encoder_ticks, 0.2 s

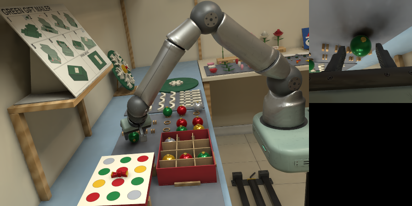R joints -18 41 -7 100 -54 43 119, 624 -6 54, 28 -57 -77, 89 45 0, 60. Torso joints 470. Base. Camera 384 972 551, 13 -93 -35, -99 -8 -14
1839,2519,1969,3184,1428,2542,3403,60,470,0,0,2048

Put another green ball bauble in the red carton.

1845,2540,1959,3177,1419,2523,3412,60,470,0,0,2048
